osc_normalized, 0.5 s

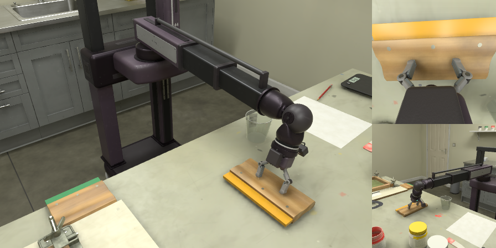R 883 -147 875, 1 -35 -94, -100 -2 0, 70. Camera 1270 -705 1493, -68 49 -55, 59 80 -1

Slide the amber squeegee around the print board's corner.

[-0.192, -0.640, 0.001, 0.000, 0.000, 0.001, -1.00]
